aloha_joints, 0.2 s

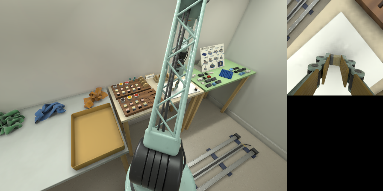R joints 83 44 103 0 33 11, 118 -774 55, 0 0 -100, 100 -6 0, 28. Torso joints 101. Base. Camera 15 134 738, 31 -68 -67, -91 -41 0
[1.456, 0.772, 1.797, -0.007, 0.570, 0.184, 0.16, 0.101, 0.000, 0.000, 0.000]

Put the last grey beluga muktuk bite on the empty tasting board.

[1.442, 0.729, 1.818, -0.005, 0.591, 0.053, 0.16, 0.102, 0.000, 0.000, 0.000]
